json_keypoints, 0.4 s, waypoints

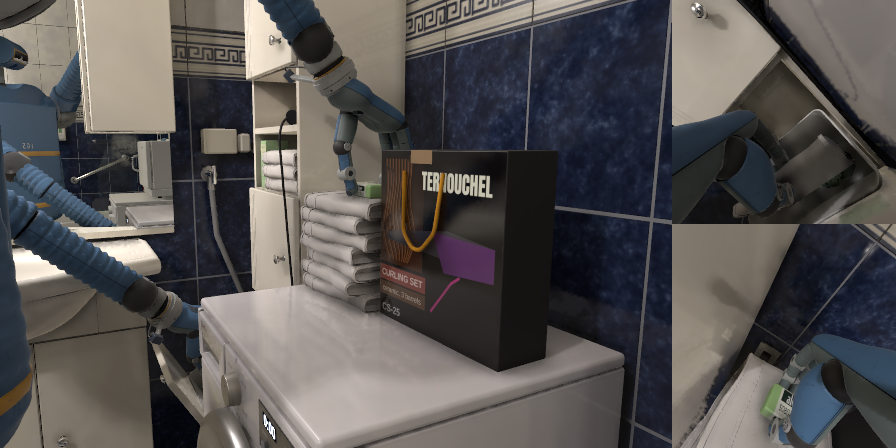R 786 -407 1080, 0 0 -100, 70 -72 0, 53, tips 27 34 198, 37 113 200, 7 112 200, -22 112 194. L 840 15 577, 30 5 -95, -74 65 -19, 18, tips 26 -53 197, 37 -97 199, 7 -97 199, -22 -96 193. Camera -277 -683 1161, 94 31 -15, 31 -95 0
{"right": {"points": [786.3, -407.6, 1200.3, 760.8, -381.3, 1080.3, 811.8, -433.6, 1080.3], "thumb": [26.9, 33.6, 197.7], "index": [36.8, 112.9, 199.6], "middle": [7.3, 112.2, 199.6], "ring": [-21.8, 111.7, 193.6]}, "left": {"points": [804.9, 9.3, 691.0, 826.4, 27.5, 572.8, 854.4, 3.0, 580.2], "thumb": [26.1, -53.2, 196.5], "index": [36.6, -96.9, 199.1], "middle": [7.3, -97.2, 199.2], "ring": [-21.6, -95.7, 193.3]}}

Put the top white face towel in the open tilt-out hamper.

{"right": {"points": [786.5, -407.7, 1200.3, 765.4, -386.4, 1080.4, 807.4, -428.7, 1080.2], "thumb": [25.9, 33.6, 197.8], "index": [36.8, 111.9, 199.6], "middle": [7.3, 111.2, 199.6], "ring": [-21.8, 112.6, 193.6]}, "left": {"points": [805.1, 9.2, 691.2, 831.9, 23.2, 574.4, 850.4, 7.0, 579.4], "thumb": [26.1, -54.2, 196.5], "index": [36.6, -95.9, 199.1], "middle": [7.3, -96.2, 199.2], "ring": [-21.6, -94.7, 193.3]}}
